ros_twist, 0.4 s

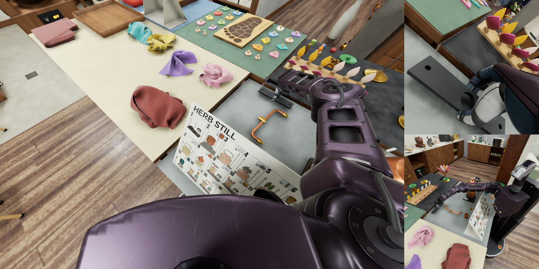R 620 -449 26, -1 0 -100, 69 -72 -1, 37, tips 12 13 104, 20 62 105, 5 62 105, -8 34 49, -18 34 44. Base. Camera 117 -8 578, 47 -3 -88, -7 -100 0

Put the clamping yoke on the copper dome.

twist: {linear: {x: 0.000, y: 0.001, z: 0.035}, angular: {x: 0.00, y: 0.00, z: 0.00}}
gripper: {position: 0.022}
thumb: {thumb_x: 0.000, thumb_y: 0.000, thumb_z: 0.000}
index: {index_x: 0.000, index_y: 0.000, index_z: 0.000}
middle: {middle_x: 0.000, middle_y: 0.000, middle_z: 0.000}
ring: {ring_x: 0.000, ring_y: 0.001, ring_z: -0.004}
little: {little_x: -0.001, little_y: 0.002, little_z: -0.003}
cmd_vel: {linear: {x: 0.000, y: 0.000}, angular: {z: 0.000}}
